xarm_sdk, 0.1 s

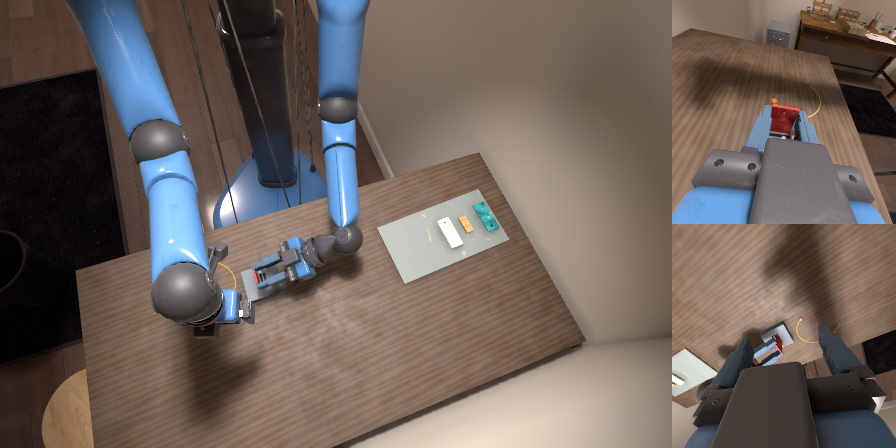R 637 -16 237, 0 0 -100, 0 -100 0, 94. L 523 31 82, 28 -90 -34, -95 -30 -1, 35. Base. Camera 745 151 951, -37 7 -92, 4 100 6
right.set_servo_cartesian([637.4, -15.9, 236.6, 180.0, 0.0, 0.0])
right.set_gripper_position(850)
left.set_servo_cartesian([522.5, 30.7, 81.9, -179.1, -69.9, -73.5])
left.set_gripper_position(317)
base.move(0.0, 0.0, 0.0)

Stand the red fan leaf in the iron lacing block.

right.set_servo_cartesian([637.5, -15.8, 236.4, 180.0, 0.0, 0.0])
left.set_servo_cartesian([522.6, 30.8, 80.6, -178.9, -70.0, -73.6])
left.set_gripper_position(434)
base.move(0.2, 0.0, 0.0)
